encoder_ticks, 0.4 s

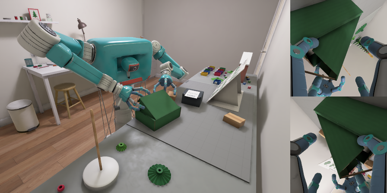R joints 102 68 -129 141 -28 -39 32, 401 -132 122, 57 66 -48, -76 65 0, 101, tips 0 -56 123, 50 0 123, 0 58 123, -57 0 123. L joints 36 40 -47 137 -155 62 125, 400 40 125, 57 -66 -48, 76 65 0, 100, tips 0 56 123, 53 0 124, 0 -57 123, -57 0 123. Torso joints 383. Base. Camera 901 -561 464, -67 60 -43, 66 75 2
3210,2816,578,3649,1734,1610,2410,101,0,-56,123,50,0,123,0,58,123,-57,0,123,2454,2503,1508,3608,282,2754,3471,100,0,56,123,53,0,124,0,-57,123,-57,0,123,383,0,0,2048

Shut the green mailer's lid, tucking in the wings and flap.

3202,2789,583,3644,1766,1576,2391,97,0,-56,123,62,0,123,0,54,124,-56,0,123,2402,2430,1557,3596,274,2811,3391,100,0,57,123,60,0,123,0,-56,123,-57,0,123,383,0,0,2048
